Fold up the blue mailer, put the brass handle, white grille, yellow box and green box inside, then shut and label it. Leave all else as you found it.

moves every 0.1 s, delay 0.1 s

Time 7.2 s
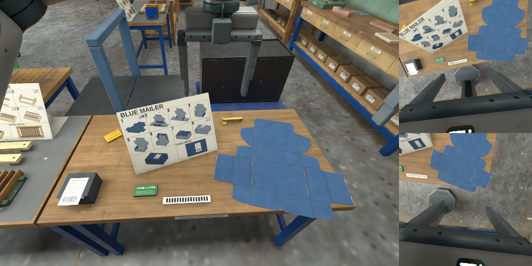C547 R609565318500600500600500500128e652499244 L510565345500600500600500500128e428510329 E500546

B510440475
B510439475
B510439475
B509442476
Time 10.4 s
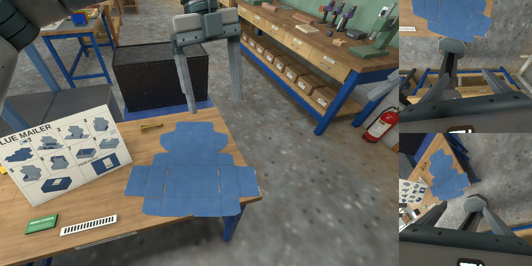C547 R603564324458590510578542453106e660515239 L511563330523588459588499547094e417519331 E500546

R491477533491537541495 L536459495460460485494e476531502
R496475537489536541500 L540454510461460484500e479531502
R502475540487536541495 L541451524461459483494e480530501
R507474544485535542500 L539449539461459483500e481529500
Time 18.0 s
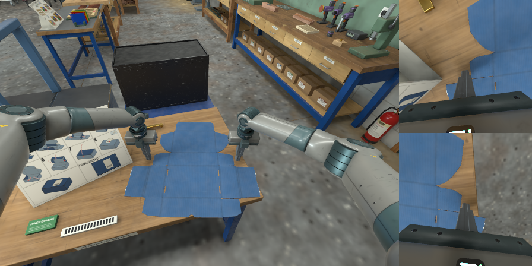C547 R547690383498600499600502499000e600602318 L438690384503600500600497500000e393579323 E500546

L500510498
hold
hold
hold
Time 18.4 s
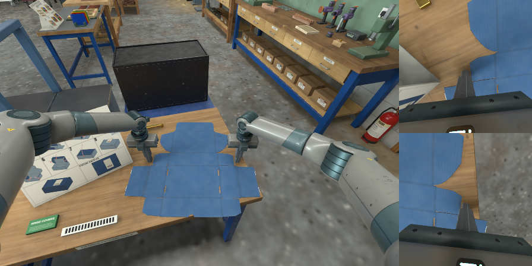C547 R547692384498600500600502499000e600603319 L438692385503600500600497500000e394581324 E500546

R498502499 L502501499
R496500499 L505500499
R494500499 L506499499
L509499499
R503500498500499501500 L516499498
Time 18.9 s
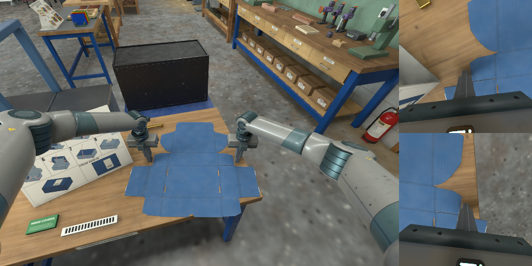C547 R547692384498600500600502499000e599603319 L439692384502600500600498500000e395581325 E500546

R514500498 L523499498
R524500498 L529499498
R529499498e515495495 L532498498
R523496498500500501500 L527495498
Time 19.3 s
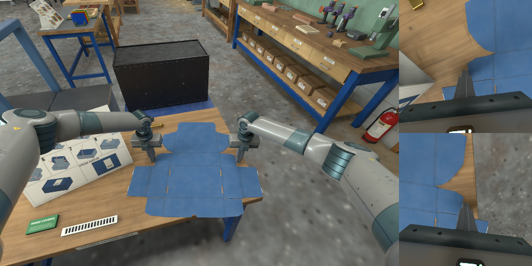C547 R551692384498600500600502500000e603602317 L445692384502600500600498500000e399581326 E500546

R514492499500500502500 L517491499500500498500
R503486499500500503500 L509485499500500496500
R495480499500500505500 L505480499500500494500e492490499
R490475499500500507500 L506476499500500493500
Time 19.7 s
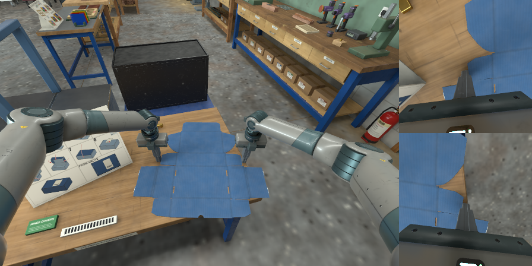C547 R555690383496600500600504500000e606600316 L449690384504600500600496500000e398580326 E500546

R487472499500500508500 L511473498500500491500
R483471499501500509500 L516472499500500491500
R479472499501500510500 L520473499500500490500
R479478499500500509500 L519479499500500491500
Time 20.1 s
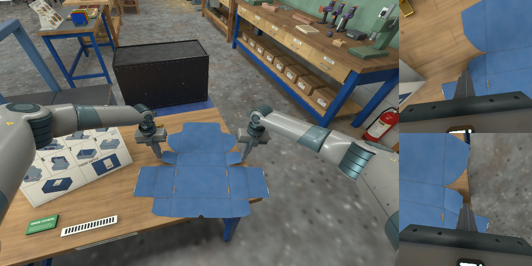C547 R553682384488599500599512499000e610598315 L453682384512599500599488500000e395576325 E500546

R484486499500500509500 L514486499500500491500
R500497499500500509500 L498497499500500491500
R516507499500500511500 L482508499500500490500
R524519499500500511500 L474520499500500489500
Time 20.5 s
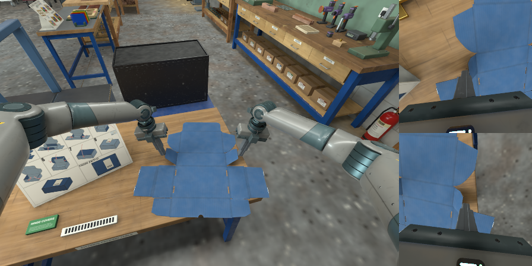C547 R549678384480598500598520499000e612598315 L456678384521598500598479500000e392576324 E500546

R525528498500500510500 L473528498500500490500
R516532499501500508500 L483532498500500492500
R507531499501500506500e494514495 L492530499501500494500e505525494
R498520499501500505500 L503520499501500495500e508518498
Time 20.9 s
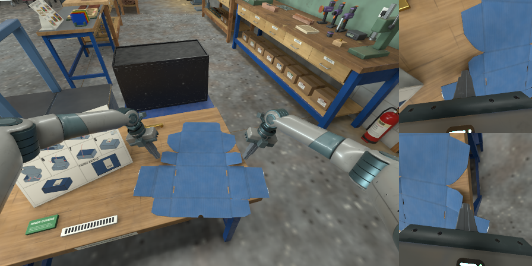C547 R556687384468595500595532500000e615604309 L449687384532595499595468500000e387586318 E500546

R491507499500500506500 L510508499501500494500e507511500
R486492499500500506500 L514492499500500494500
R483480499500500506500 L517480498500499494500
R479472499 L520473498
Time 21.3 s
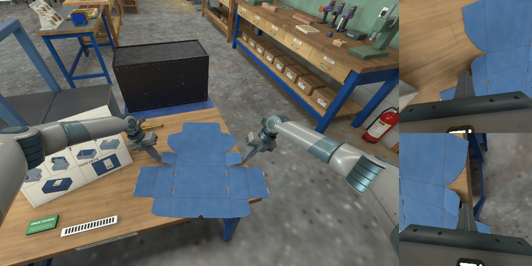C547 R554690383462592500592538500000e614605308 L451689384538592500592462500000e387588318 E500546

R474469499 L526470498
R466472499 L534472499
R461476499 L538476499
R457484499 L542484499
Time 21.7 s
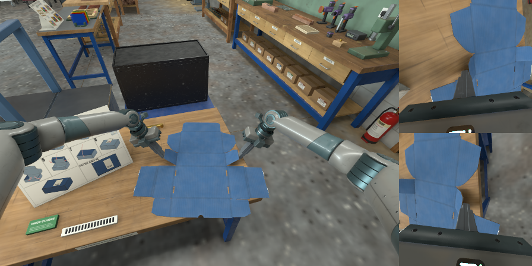C547 R545681384460591500591540500000e613603311 L460681384540592500592460500000e389584320 E500546

R456492499 L544492498e527497516
R455503499 L545503498
R457513499 L543513498
R463522499 L537521499
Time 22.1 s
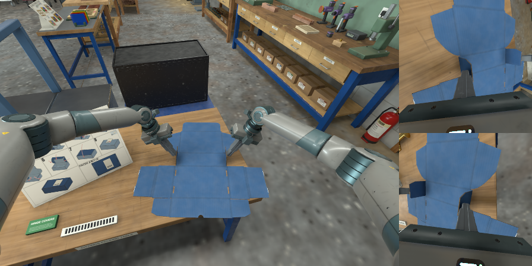C547 R531679384460592500592540500000e605605314 L474679384540592500592460500000e397583324 E500546

R470526499 L530526498
R479525498e477510504 L521524498
R487520498 L513520498
R493513498 L507513499
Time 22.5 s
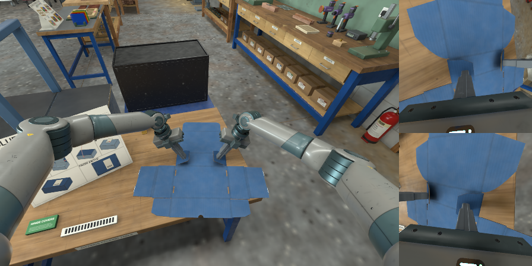C547 R522687384460591500591540500000e598608315 L483686384540592500592460500000e405589326 E500546

R496507499 L503508498
R499504499
L501501499
hold
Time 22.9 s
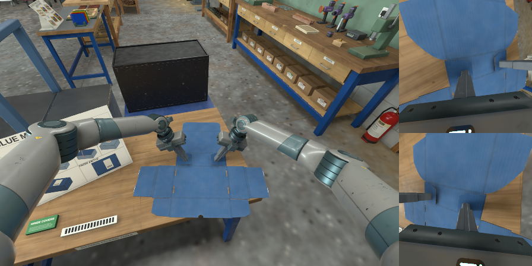C547 R521689384460591500591540500000e597609316 L484689384540592500592460500000e406590326 E500546

R500501499
hold
hold
R505482492500500496500 L495482492500501504500
R511465485500500491500 L489464485500501509500e487464507
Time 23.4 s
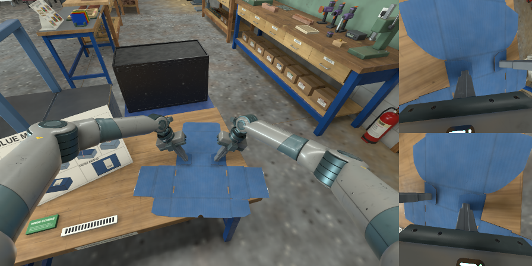C547 R521689383460592500592540500000e597609316 L484689384540592500592460500000e406590326 E500546

R520454474500500487500 L479454474500500513500
R528457464500500485500 L472456464500500514500
R537467458500500485500 L463467458500500514500
R544478458500500486500 L455477458500500514500
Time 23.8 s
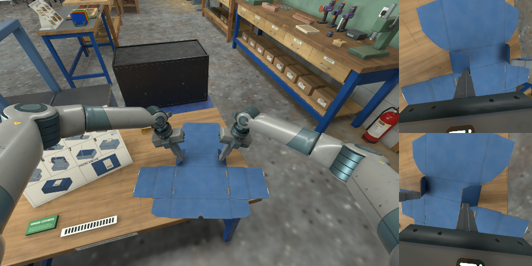C547 R529676374474597501597526500000e608601315 L476675374526597501597474500000e397575327 E500546

R551490463499500488500 L447490464500500512500e469477489
R557500470499500490500 L442500470499500510500e469485486
R562508475499500492500 L437508476499500509500e467492482
R565512479499500493500 L435512480499500508500e466497479
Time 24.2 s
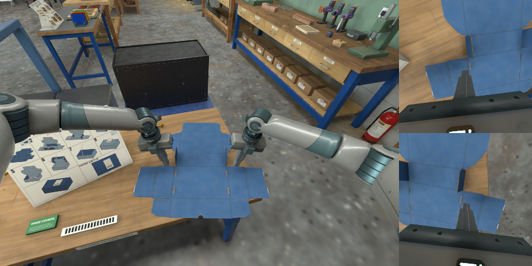C547 R546674364486599501599514500000e620598309 L459674364514599501599486500000e386568322 E500546

R566514481499500493500 L433514482499500507500e467499478
R567515482499500493500 L433515482499500507500e468499477
R567515482500500493500 L433515483500500507500e470500477
R564517482500500494500 L436517483500500506500e473502478
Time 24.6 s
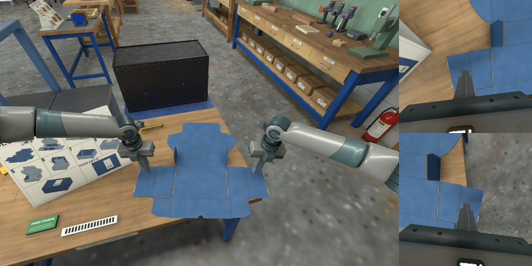C547 R567679358493600500600507500000e632596300 L437679359507600500600493500000e374568314 E500546

R549526486500500495500 L451526486500500505500
R532534490 L468534491
R516534494 L484534495500500502500
R507527498 L493527498
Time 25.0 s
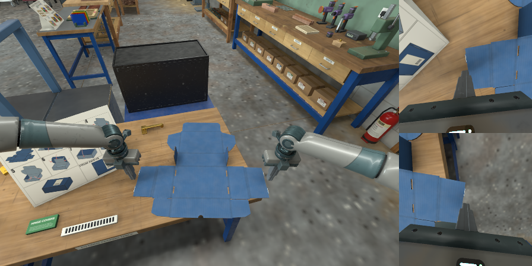C547 R580688355497600500600503500000e636597294 L425688356503600500600497500000e370571310 E500546

R500516499500500499500e493505504 L501515499
R495506499 L505507498
R493500499 L506501498
R493498498 L506499498
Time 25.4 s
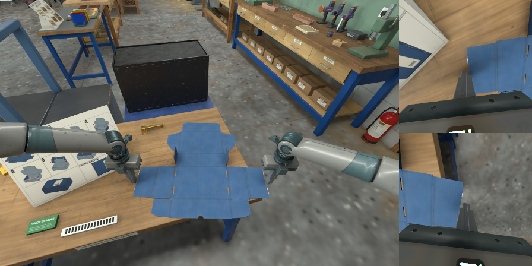C547 R579693355498600500600502500000e635598295 L425692355502600500600498500000e372574311 E500546

R495495499 L504495499
R497491499 L503490499
R498485499500500501500 L503485500500500499500
R496481499500500502500 L504480499500500498500
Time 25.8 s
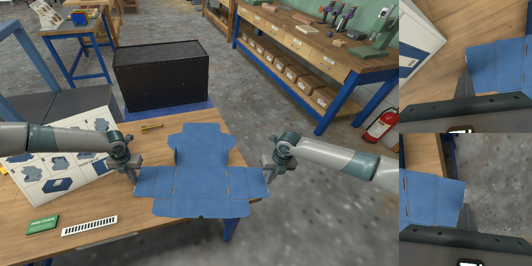C547 R579691355499600500600501499000e635598295 L426691355502600500600498500000e372574311 E500546

R493476499500500503500 L507476499500500497500
R489474499500500504500 L510473499500500496500e496485500
R483471499500500505500 L516471499500500495500
R479471499500499506500 L521471499500500495500
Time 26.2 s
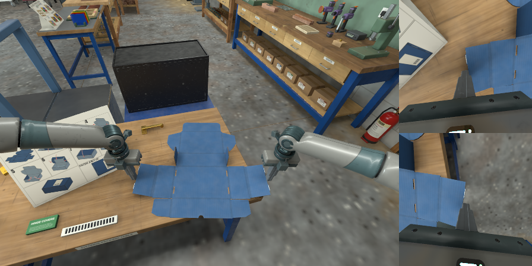C547 R577683355496600500600504499000e637595295 L428683356505600500600495500000e369568310 E500546

R482478499 L519478499500500495500
hold
R493495499501500502500
hold
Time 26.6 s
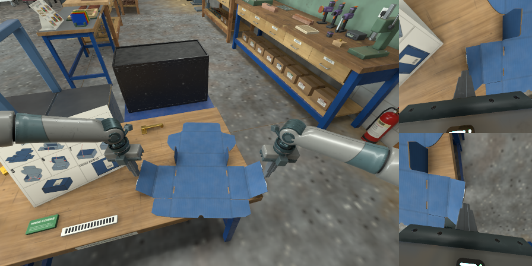C547 R573677355492600500600508500000e637593296 L432677356508600500600492500000e369566310 E500546

hold
hold
R510505499500500500500 L490505499500500500500
R518509496500500499500 L481509496500500501500
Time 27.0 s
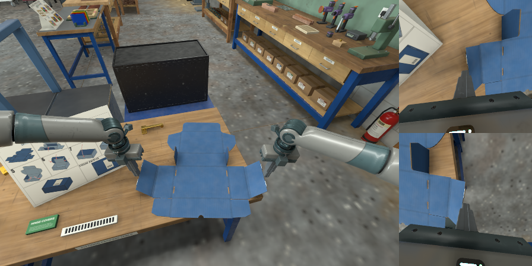C547 R573678355492600500600508499000e637593296 L432677356508600500600492500000e369566310 E500546

R511505480500500498500 L488505480500500503500
R495498461500500497500 L504497461500500503500
R481496446500500497500e507501489 L519496446501500503500e496499496
R473500440500500497500e503505492 L526500439501500503500
